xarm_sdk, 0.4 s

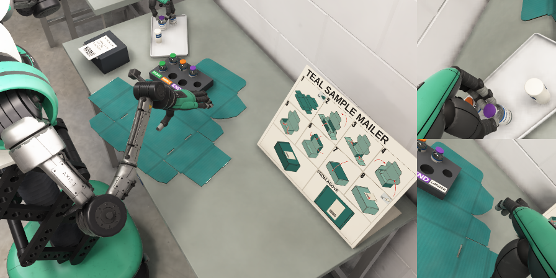R 437 -178 938, 0 0 -100, 98 18 0, 96, tips 15 -36 106, 21 130 107, 4 130 108, -12 131 104, -30 123 86. L 629 351 878, 1 1 -100, -81 59 0, 16, tips 15 -29 124, 24 -58 125, 6 -61 125, -9 -40 60, -21 -39 54. Base. Camera 81 -966 1947, 30 53 -79, 87 -50 -1
right.set_servo_cartesian([437.0, -178.4, 938.0, -179.9, -0.1, 100.6])
right.set_gripper_position(850)
right.move_thumb(15.4, -36.1, 106.1)
right.move_index(21.4, 130.1, 107.1)
right.move_middle(4.3, 130.4, 108.1)
right.move_ring(-12.5, 131.0, 104.1)
right.move_little(-29.9, 123.0, 85.9)
left.set_servo_cartesian([628.7, 350.9, 877.9, 179.8, 0.8, -125.9])
left.set_gripper_position(138)
left.move_thumb(14.9, -28.9, 124.4)
left.move_index(23.9, -58.3, 125.4)
left.move_middle(6.4, -60.7, 125.2)
left.move_ring(-9.4, -40.0, 60.2)
left.move_little(-20.8, -39.4, 54.0)
base.move(0.0, 0.0, 0.0)

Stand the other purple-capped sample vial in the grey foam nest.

right.set_servo_cartesian([437.1, -178.4, 938.0, -179.9, -0.1, 100.6])
right.move_thumb(15.5, -36.2, 105.6)
right.move_index(21.3, 130.1, 107.1)
right.move_middle(4.4, 130.5, 108.0)
right.move_ring(-12.4, 130.3, 104.6)
right.move_little(-30.5, 124.8, 83.4)
left.set_servo_cartesian([628.2, 346.5, 937.9, 179.7, 0.8, -125.9])
left.set_gripper_position(2)
left.move_thumb(15.9, -40.3, 121.5)
left.move_index(22.9, -52.9, 123.6)
left.move_middle(6.3, -55.2, 123.2)
left.move_ring(-9.9, -40.5, 57.4)
left.move_little(-20.9, -40.4, 51.7)
base.move(-0.1, 0.0, 0.0)
